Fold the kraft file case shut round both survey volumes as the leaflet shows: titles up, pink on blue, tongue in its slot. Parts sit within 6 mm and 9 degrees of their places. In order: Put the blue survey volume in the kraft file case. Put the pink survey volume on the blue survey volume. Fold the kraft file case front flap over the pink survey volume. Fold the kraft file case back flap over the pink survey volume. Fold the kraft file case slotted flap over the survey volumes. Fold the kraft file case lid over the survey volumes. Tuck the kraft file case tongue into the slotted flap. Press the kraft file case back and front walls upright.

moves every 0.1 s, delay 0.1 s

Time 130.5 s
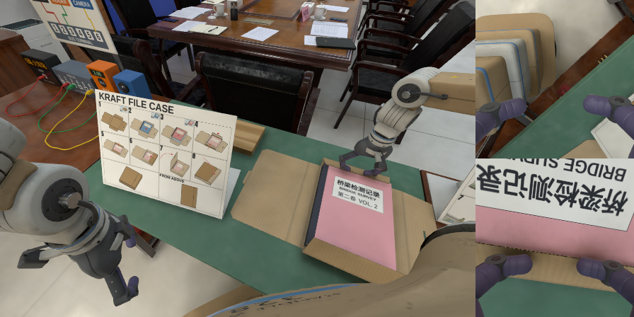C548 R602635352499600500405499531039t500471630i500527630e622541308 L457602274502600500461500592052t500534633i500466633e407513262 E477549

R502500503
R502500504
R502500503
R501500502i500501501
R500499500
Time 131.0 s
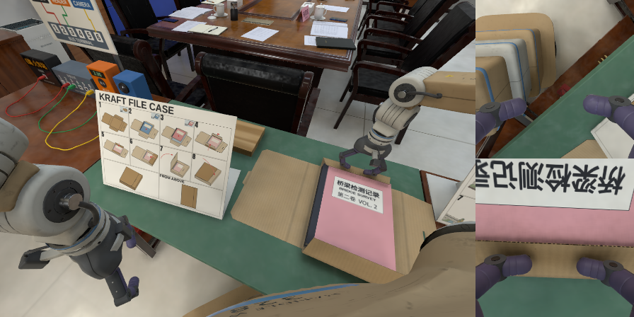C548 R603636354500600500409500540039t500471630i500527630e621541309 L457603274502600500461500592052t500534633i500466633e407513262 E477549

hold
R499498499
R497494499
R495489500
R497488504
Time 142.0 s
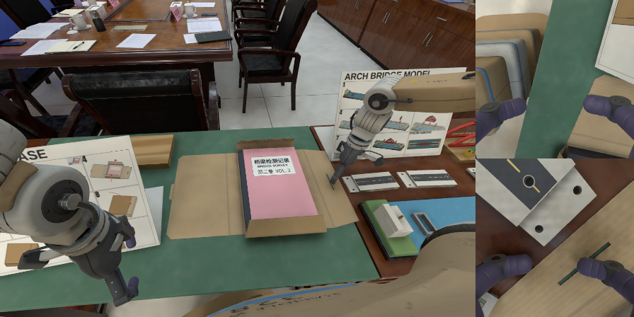C548 R588642351493599492436489424040t500471630i500528630e613541316 L457603274502600501461500592052t500534633i500466633e407513262 E477549

hold
R496498498
R493498498
R491498498
R493498498
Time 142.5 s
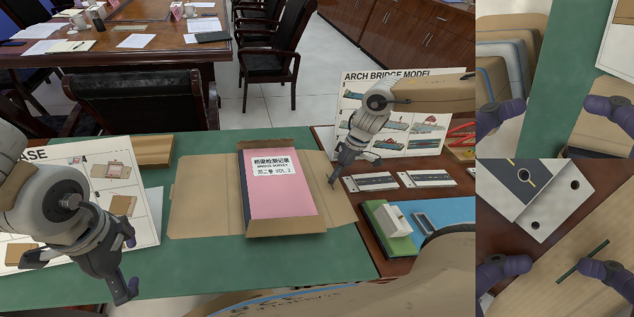C548 R587642351493599492436490424040t500471630i500528630e612541317 L457603274502600500461500592052t500534633i500466633e407513262 E477549

R494498498t500501499
Rt500502499
R496497499t500503499
R496495499t500504499
R496494499
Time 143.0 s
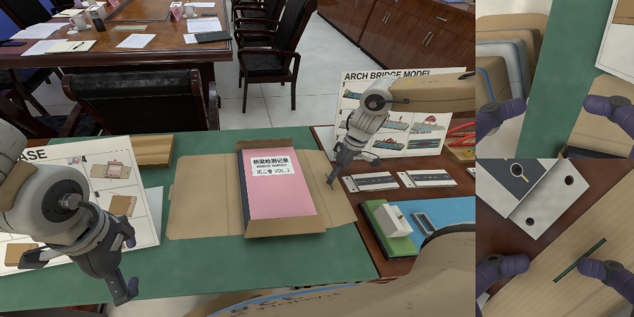C548 R585641351493599492435490424042t500469630i500528630e612541317 L457603274502600500461500592052t500534633i500466633e407513262 E477549

R497494498t500504499
Rt500505499
R499496499
R502497499
R505498499t500504498
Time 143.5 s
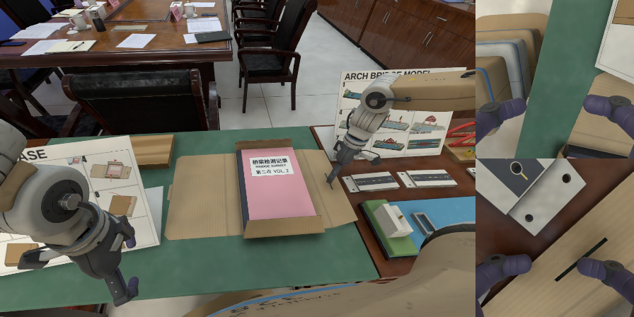C548 R585640351493599492435490424040t500472630i500528630e612540317 L457603274502600500461500592052t500534633i500466633e407513262 E477549

R505501499
R503502499t500499500
R501503499t500497501
R499502499
R496500498
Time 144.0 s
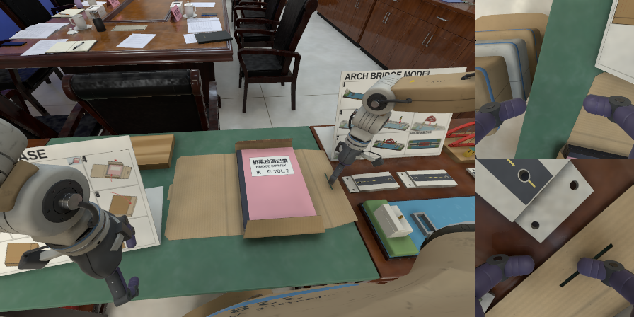C548 R587642351493599492436489424038t500473630i500528630e613541316 L457603274502600500461500592052t500534633i500466633e407513262 E477549

R493498498
R493498498
R494498498
R495498498
R496497499501500500500
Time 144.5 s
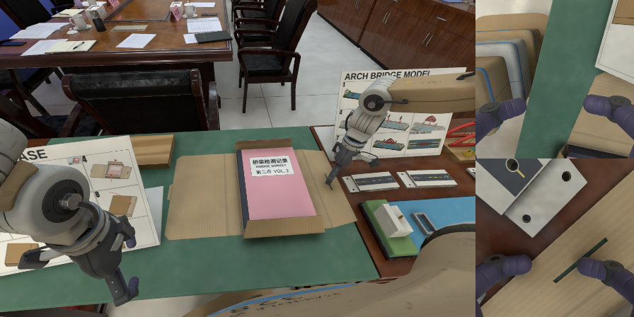C548 R585642351493599492436490424040t500471630i500528630e612541317 L457603274502600500461500592052t500534633i500466633e407513262 E477549

R497495499503500498500
R497492499504500496500t500502500
R496486499506501495500t500502500
R494481499506503495500
R491476499507505494500t500503499
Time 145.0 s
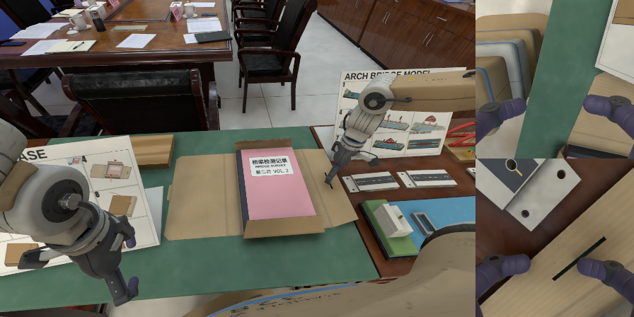C548 R584638351499600498434498425041t500470631i500528630e613540316 L457603274502600500461500592052t500534633i500466633e407513262 E477549

R488474498508506492500
R484472498510507491500t500504498
R481472498510507490500
R478475498509507490500t500504498e473485517
R476479498508507491500t500504499e465481519
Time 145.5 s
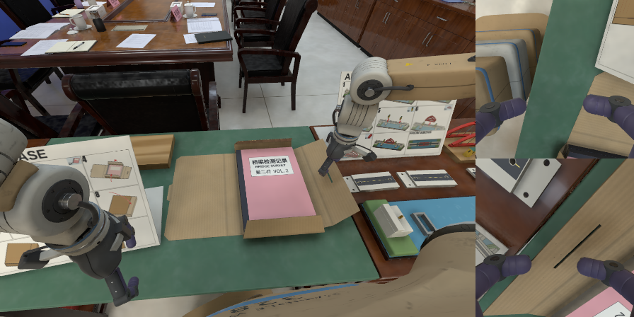C548 R577626351514598513427519434040t500471630i500528630e610535318 L457603274502600500461500592052t500534633i500466633e407513262 E477549

R476482498507507491500e459479519
R478486498506506492500e459481516
R485491498504503495500
hold
hold
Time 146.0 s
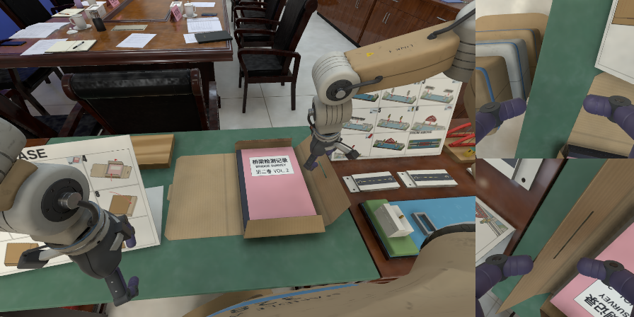C548 R569619351527594521425534444039t500472630i500528630e593526326 L457602274502600500461500592052t500534633i500466633e408512262 E477549

hold
Rt500502500
hold
R501501498501500498500
R514514500508500489500e474506509
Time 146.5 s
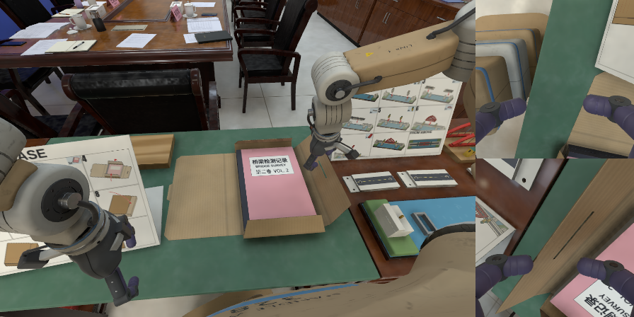C548 R569619351527594521425535444039t500472630i500528630e593526326 L457602274502600501461500592052t500534633i500466633e407513262 E477549

R526526502514500481500t500501500e456514514
R522525502510499487500e469515510
R512516500503499497500
R505509500t500504499
R502506499500499500500i500500501
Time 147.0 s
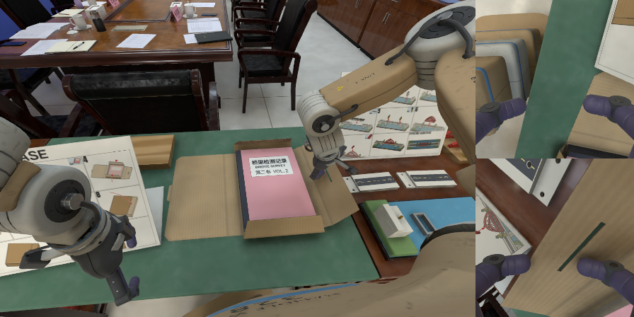C548 R578629352542585532432553449041t500470631i500528630e583531329 L457603274502600500461500592052t500534633i500466633e408513263 E477549

R499503499501499498500
R497500499502499496500t500505498i500500502e484500503
R497499499502500497500
R498499499t500506497
hold
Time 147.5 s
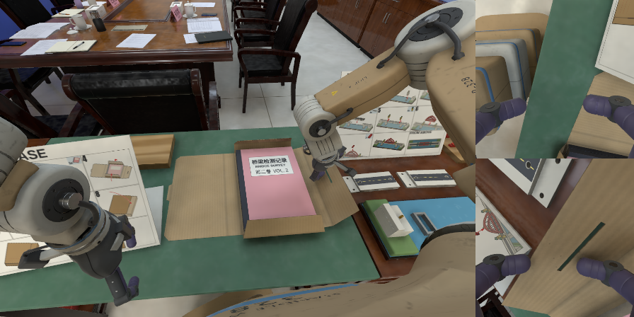C548 R578630352545583533433556450041t500470631i500527630e580531330 L457602274502600501461500592052t500534633i500466633e408513262 E477549

Ri500501502
Rt500506497
hold
Rt500506497
Rt500507497
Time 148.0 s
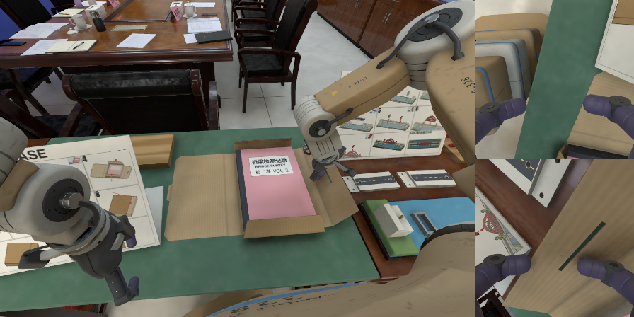C548 R578630352544583533433556450041t500471631i500528630e580531330 L457602274502600500461500592052t500534633i500466633e408513262 E477549

R498497498499499502500
R492489497491498511500t500507496
R485481496485495519500
R478478496485490519500
R474480495488487515500t500503499i500499499e528495488
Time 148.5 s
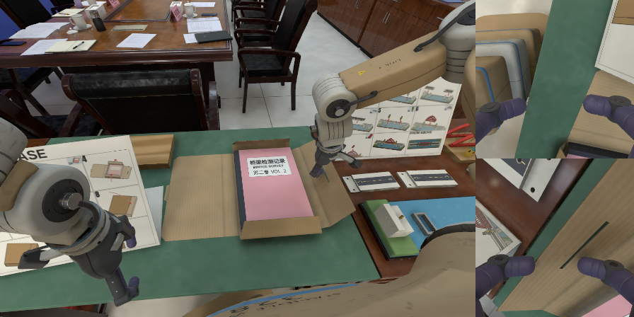C548 R574625351528593523428536441037t500475628i500528632e591527326 L457602274502600500461500592052t500534633i500466633e407513262 E477549

R469484494489486516500t500502500
R471488495489488517500t500501501
R482493497493493512500
R494496498497497505500t500499502
Rt500498502
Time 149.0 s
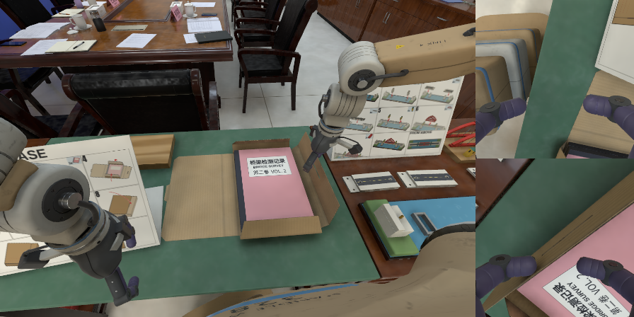C548 R562620349502599510435510424035t500476628i500528631e603525321 L457602274502600500461500592052t500534633i500466633e407513262 E477549

Rt500498502
Rt500498501
Rt500498501
R496498499499500502500t500498500
R490495497496500507500
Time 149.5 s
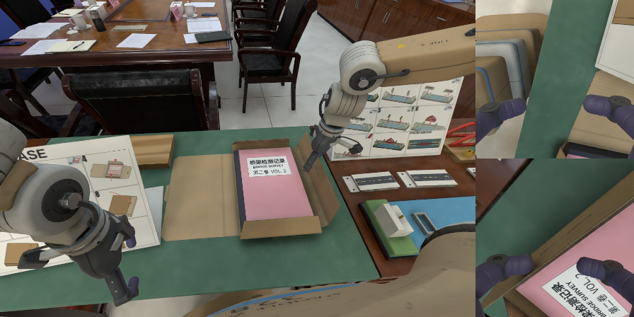C548 R562620349502599510436509424038t500472631i500528631e603525321 L457602274502600500461500592052t500534633i500466633e407513262 E477549

R484495497492499513500
R480499497490499518500
R479505497489498521500
R480509498490498522500
R485509499493499518500
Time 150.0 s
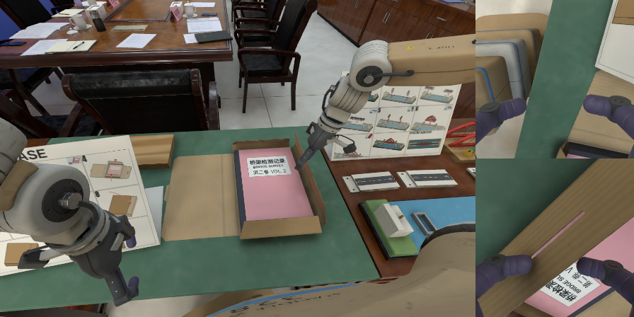C548 R553621348475597494439480423040t500471630i500528631e607529319 L457602274502600501461500592052t500534633i500466633e407513262 E477549

R492505499496499510500
hold
R498499498500500501500
hold
hold
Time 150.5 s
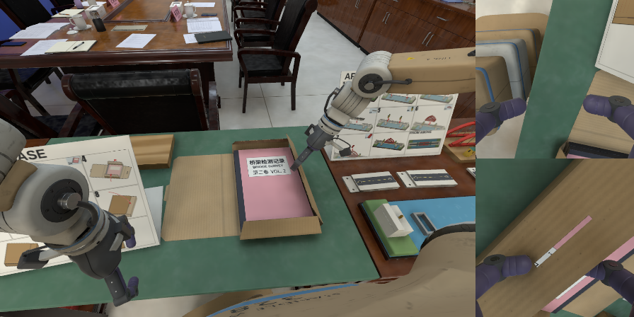C548 R550622348463592489443468425040t500471630i500528631e609533318 L457602274502600501461500592052t500534633i500466633e407513262 E477549

R503497500500503498500
R508495502499507495500
R512495505498515492500
R513496508497524490500
R514497510496532488500
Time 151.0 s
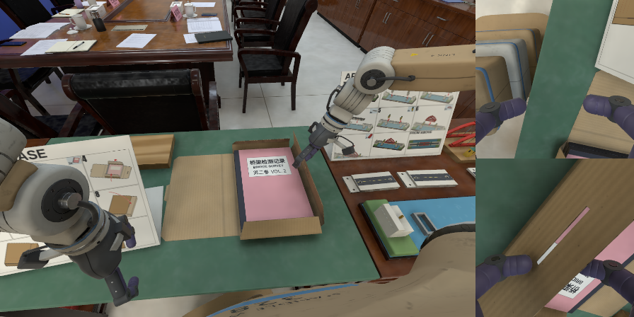C548 R553621350468595493430471435039t500471630i500528631e610533318 L457602274502600500461500592052t500534633i500466633e407513262 E477549

R514499511495536488500t500501500
R514501512495537489500
R512501510496533491500
R508500505498520495500
R503499500499508498500
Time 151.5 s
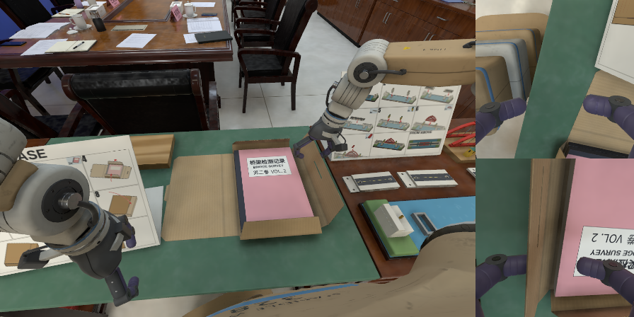C548 R561622356483599499402483489039t500472630i500528631e607532320 L457602274502600500461500592052t500534633i500466633e407513262 E477549

hold
hold
R501498499t500505500i500495500
R503499499
R505499499500500501500i500495500
R505499499t500503500i500495500
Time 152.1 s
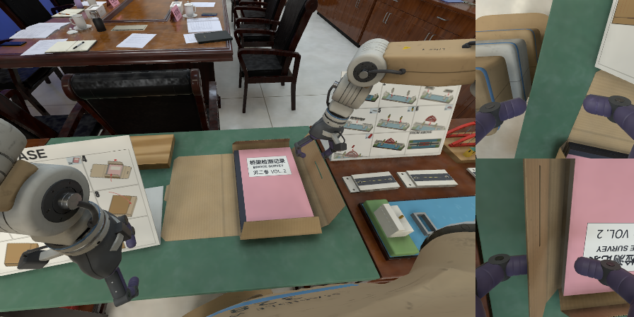C548 R562622356484599499402484491032t500475630i500524631e607533320 L457602274502600500461500592052t500534633i500466633e407513262 E477549

R505498499500500501500i500495500
R504498499500500501500t500502500i500495500
R504498499t500503500i500495500
R505499499500500501500t500504500i500495500
R505499499t500504500i500495500
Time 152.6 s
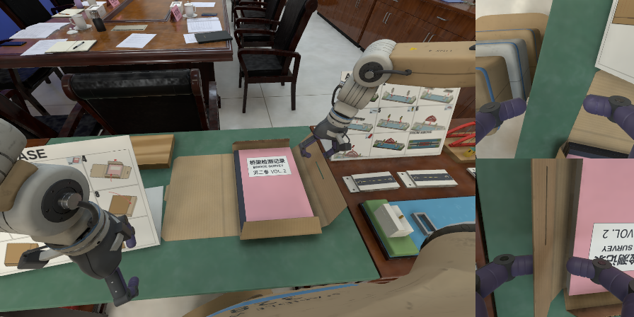C548 R564623357482598498402482491022t500479631i500518631e609533319 L457602274502600500461500592052t500534633i500466633e407513262 E477549

R505499499500500501500t500504500i500495500
Rt500504500i500495500
Rt500504500i500495500
Rt500504500i500495500
Rt500504499i500495499
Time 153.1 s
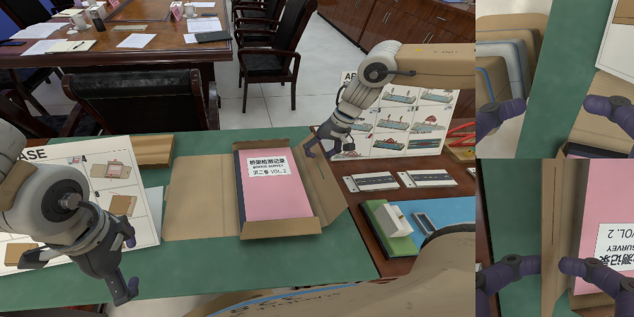C548 R566623357481598498402481491009t500485631i500510631e610534318 L457602274502600500461500592052t500534633i500466633e407513262 E477549

Rt500505499i500495499
Rt500505500i500496500
Rt500504500i500498500
Rt500501498i500497498
Rt500502497i500493495
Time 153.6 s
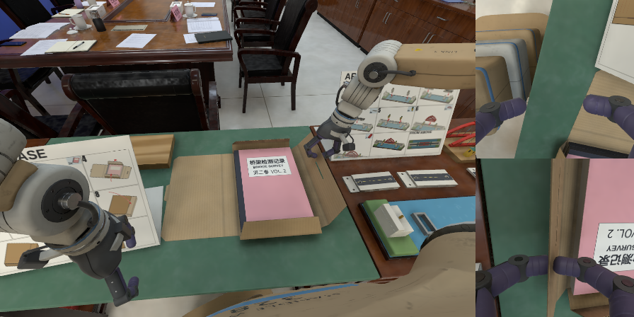C548 R566623357481598498402481491000t500490631i500506631e610534318 L457602274502600500461500592052t500534633i500466633e407513262 E477549

Rt500505495i500490492
R499498498501500499500t500507495i500488492
R499498498501500497500i500488492e493495504
R497498498501500494500t500508495i500487492
R493498498501500490500
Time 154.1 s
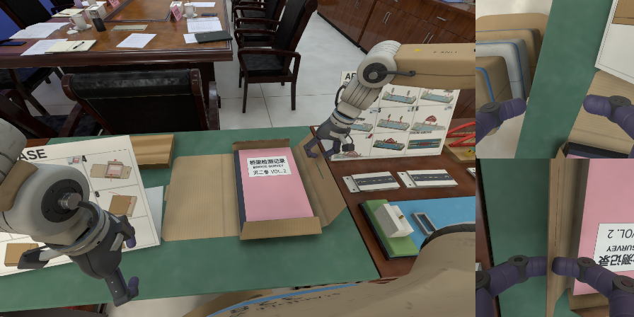C548 R566623357482598499402482491000t500490629i500505630e610533318 L457602274502600500461500592052t500534633i500466633e407513262 E477549

R489498498501500486500
R486499498501500482500
R484501497502500479500
R482504497502500477500
R482508497502500476500e425500517
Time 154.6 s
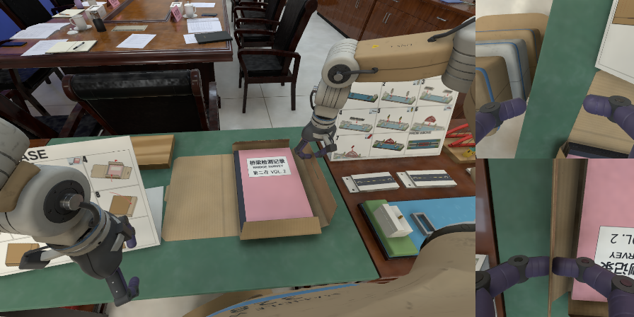C548 R561623357508600501401508491000t500490629i500504629e593530326 L457603274502600500461500592052t500534633i500466633e407513263 E477549

R482510497502500476500e417502510
R484510497502500477500e420508502
R486511497502500478500e424520496
R488511498502500481500e434527491
R491511498502500486500e450528489
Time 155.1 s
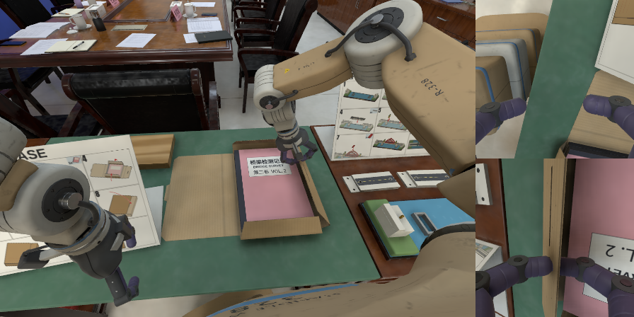C548 R555627356547588504412547492000t500490629i500504630e556532330 L458602274502600501461500592052t500534633i500466633e408512262 E477549

R495506498501500492500
hold
hold
Rt500508496i500486490
hold
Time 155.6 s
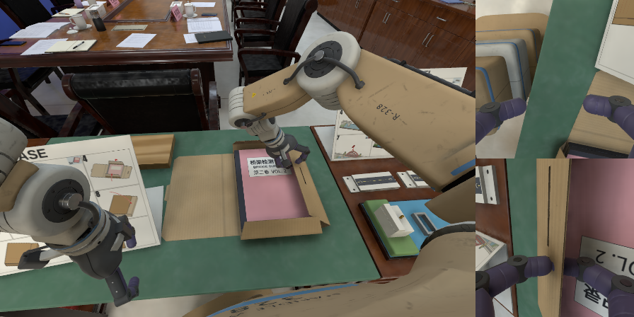C548 R553630356559581505420559493000t500490629i500505631e543539327 L458602274502600500461500592052t500534633i500466633e408513262 E477549

hold
hold
hold
R503496499499500506500
R506491499499500512500
R510488499499500518500
